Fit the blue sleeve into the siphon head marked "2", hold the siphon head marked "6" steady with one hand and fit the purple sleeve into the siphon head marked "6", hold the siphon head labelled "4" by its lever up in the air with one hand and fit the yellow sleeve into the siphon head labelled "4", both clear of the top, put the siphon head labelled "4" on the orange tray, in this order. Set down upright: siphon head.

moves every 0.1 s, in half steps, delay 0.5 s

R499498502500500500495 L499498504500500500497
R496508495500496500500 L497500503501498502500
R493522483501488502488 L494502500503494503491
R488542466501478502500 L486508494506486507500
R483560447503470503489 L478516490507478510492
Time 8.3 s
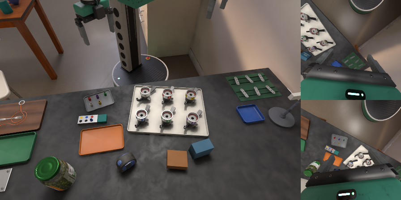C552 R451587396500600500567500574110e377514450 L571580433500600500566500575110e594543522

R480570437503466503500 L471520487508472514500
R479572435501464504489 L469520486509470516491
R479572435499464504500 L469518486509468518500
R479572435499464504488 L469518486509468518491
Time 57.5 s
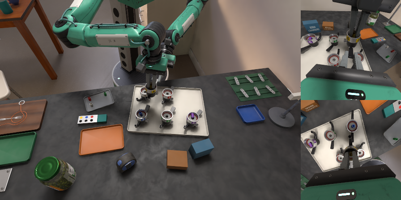C552 R500626367497600492403499524011e419588409 L508633382470550419406500534017e568597509

R499502502
R499500502499500498510
hold
hold
R501496504500500500493
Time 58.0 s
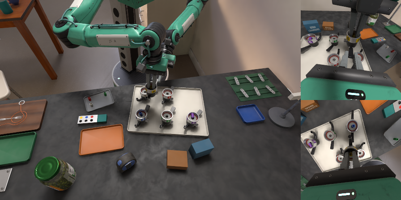C552 R500627367497599490403499524011e419588409 L509633382471550419406500534017e568597509

hold
hold
hold
hold
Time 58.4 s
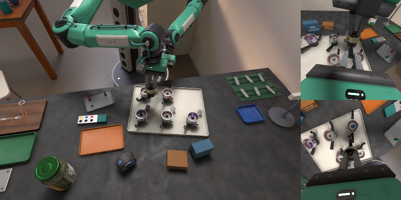C552 R500627367498600490403500524018e418588409 L508633382471550419406500534017e568597509

hold
R499484502
R498474501502500499500
R501478502510500499500
R501488504518500497500
R501494502518500497500 L501498502
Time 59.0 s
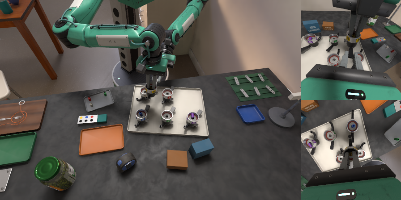C552 R500627367497600491403500524012e418588409 L508633382471550418406500534017e568597509

R501494502513500496540
R501496504508500498540
R499496504504500499538
hold
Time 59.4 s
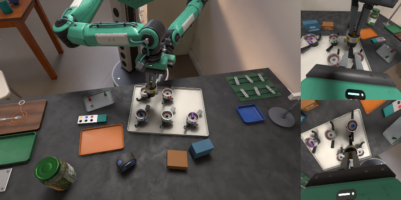C552 R500623367499600499403499524012e420587408 L508633382470550419406500534017e568597509

hold
hold
R499500502
R499510504
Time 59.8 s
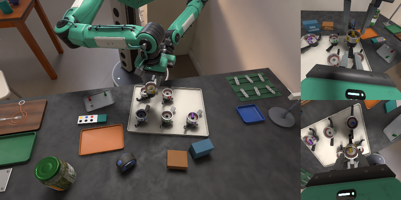C552 R500623367501600505403500524053e421588408 L508633382470550419406500534017e567597509

R499522504
R501526504
R501522504
R499512504
hold
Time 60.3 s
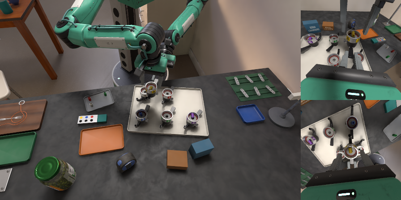C552 R500624367501600505403500524060e420588408 L509633382470550419406500534017e568597509

hold
R501496502500500500460
R501498502500500500460
R501498504500500500460
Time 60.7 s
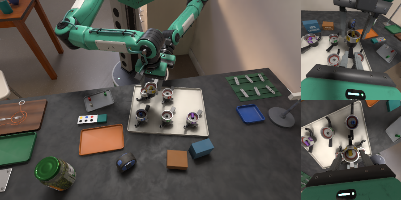C552 R500629367501600505403500524060e420589409 L509633382470550419406500534017e567597509

R499498504500500500490
R499496504498500501490
R499496502498500501490
R501498502500500500500
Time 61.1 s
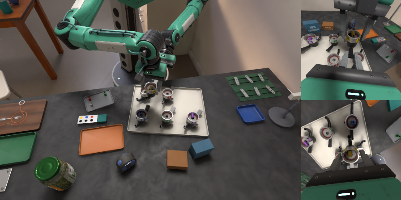C552 R500629367501600505403500524050e420589409 L508633382470550419406500534017e568597509

hold
hold
L499496504
hold
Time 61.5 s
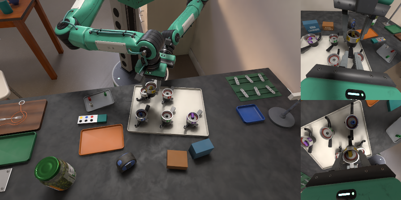C552 R500629367501600505403499524050e420589409 L508633382470550419406500534017e568597509

hold
L499498504500500500517
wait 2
R499496504
L503492510
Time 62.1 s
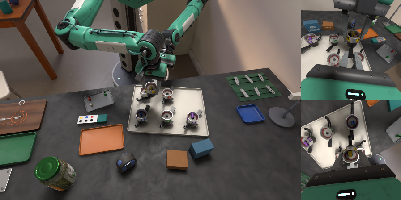C552 R500629367501600505403499524050e420589409 L509633382470550419406500534019e568597509

L506482521
L509472533
L514466540
R492498494500502500500 L511470538
